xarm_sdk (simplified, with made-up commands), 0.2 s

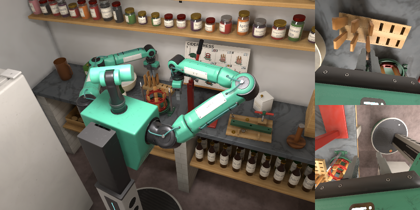R 381 -144 360, -1 0 -100, -95 -31 1, 42. L 717 256 153, 1 0 -100, 1 -100 0, 8. Base. Camera -611 -712 1341, 60 44 -67, 50 -86 -11
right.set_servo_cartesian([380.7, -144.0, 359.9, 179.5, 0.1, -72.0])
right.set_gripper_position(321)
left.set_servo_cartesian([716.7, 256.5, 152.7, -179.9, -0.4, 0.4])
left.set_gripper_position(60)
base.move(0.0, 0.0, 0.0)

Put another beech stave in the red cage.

right.set_servo_cartesian([380.5, -144.1, 359.9, 179.5, 0.1, -72.0])
left.set_servo_cartesian([697.9, 252.5, 189.6, -179.2, -0.6, -7.1])
left.set_gripper_position(0)
base.move(-0.1, 0.2, 0.0)
